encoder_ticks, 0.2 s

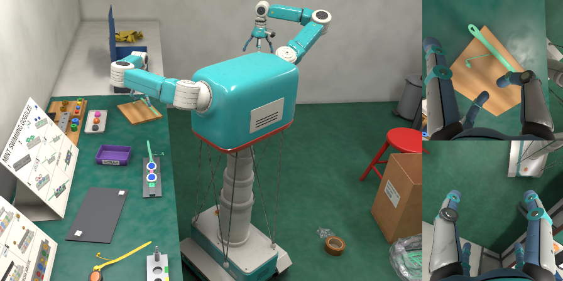R joints 116 104 -98 118 -67 94 169, 346 -420 254, -1 0 -100, 70 72 -1, 126, tips 0 -73 123, 72 0 123, 0 72 123, -72 0 123. L joints 86 41 -83 75 -87 80 -47, 552 175 61, 0 1 -100, -14 -99 -1, 22, tips 0 18 111, 95 0 109, 0 -18 111, -97 0 108. Torso joints 390. Base. Camera -1047 1116 1043, 62 -55 -55, -64 -76 4
3370,3230,931,3395,1291,3115,3976,126,0,-73,123,72,0,123,0,72,123,-72,0,123,3029,2510,1109,2899,1063,2960,1514,22,0,18,111,95,0,109,0,-18,111,-97,0,108,390,0,0,2048

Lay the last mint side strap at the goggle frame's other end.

3373,3235,933,3401,1291,3116,3978,126,0,-73,123,72,0,123,0,72,123,-72,0,123,3030,2514,1109,2909,1063,2960,1520,22,0,18,111,97,0,108,0,-18,111,-97,0,108,390,31,1,2037
